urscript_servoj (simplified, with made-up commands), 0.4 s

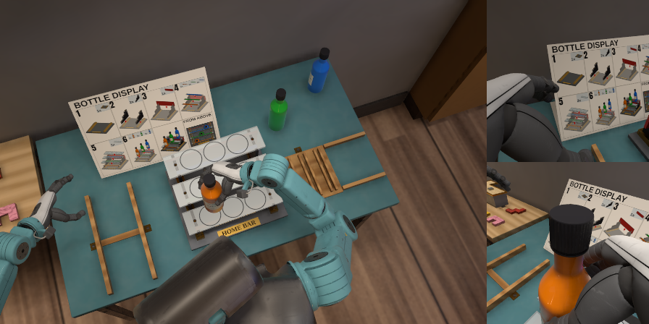R joints 27 28 -15 132 58 -88 44, 402 -97 260, -22 55 -81, 95 30 -5, 50, tips 13 15 127, 25 78 126, 2 82 125. L joints 55 75 -53 113 88 -38 43, 496 249 271, -2 -65 -76, -100 2 0, 92, tips 18 -23 124, 24 -129 111, 4 -132 118. Torso joints 313. Base. Camera -9 -17 1493, 35 -15 -93, -37 -93 1
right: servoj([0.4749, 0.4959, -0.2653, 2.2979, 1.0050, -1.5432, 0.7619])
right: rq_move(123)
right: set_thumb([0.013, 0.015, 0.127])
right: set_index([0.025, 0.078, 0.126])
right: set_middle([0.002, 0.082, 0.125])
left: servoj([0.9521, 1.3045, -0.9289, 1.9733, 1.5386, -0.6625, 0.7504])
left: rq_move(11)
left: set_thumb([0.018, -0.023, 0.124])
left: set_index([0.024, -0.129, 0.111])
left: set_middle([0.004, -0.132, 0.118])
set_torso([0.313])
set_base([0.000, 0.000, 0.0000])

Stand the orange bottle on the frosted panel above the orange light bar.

right: servoj([0.3805, 0.4893, -0.3319, 2.2098, 1.0110, -1.4206, 0.5681])
right: rq_move(162)
right: set_thumb([0.016, 0.042, 0.123])
right: set_index([0.023, 0.065, 0.124])
right: set_middle([0.003, 0.068, 0.122])
left: servoj([0.9513, 1.3054, -0.9291, 1.9743, 1.5381, -0.6612, 0.7509])
left: rq_move(10)
